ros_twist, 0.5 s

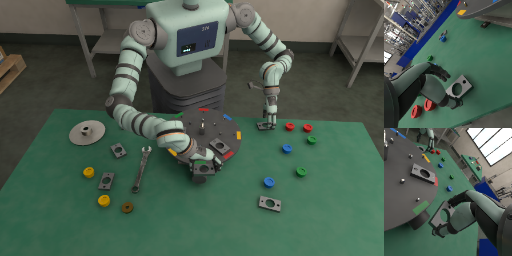R 597 -228 116, 1 0 -100, 39 92 0, 63, tips 13 3 105, 17 79 107, 3 78 105. L 450 158 35, 0 0 -100, -94 34 0, 55, tips 13 -5 105, 18 -73 106, 4 -73 105. Base. Camera 1055 -495 822, -64 32 -70, 45 89 -1

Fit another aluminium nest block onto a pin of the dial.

right_twist: {linear: {x: -0.150, y: -0.008, z: 0.024}, angular: {x: 0.00, y: 0.00, z: 0.71}}
right_gripper: {position: 0.048}
right_thumb: {thumb_x: 0.000, thumb_y: 0.000, thumb_z: 0.000}
right_index: {index_x: 0.000, index_y: 0.000, index_z: 0.000}
right_middle: {middle_x: 0.000, middle_y: 0.000, middle_z: 0.000}
left_twist: {linear: {x: 0.000, y: 0.000, z: 0.000}, angular: {x: 0.00, y: 0.00, z: 0.00}}
left_gripper: {position: 0.056}
left_thumb: {thumb_x: 0.000, thumb_y: 0.000, thumb_z: 0.000}
left_index: {index_x: 0.000, index_y: 0.000, index_z: 0.000}
left_middle: {middle_x: 0.000, middle_y: 0.000, middle_z: 0.000}
cmd_vel: {linear: {x: 0.000, y: 0.000}, angular: {z: 0.000}}
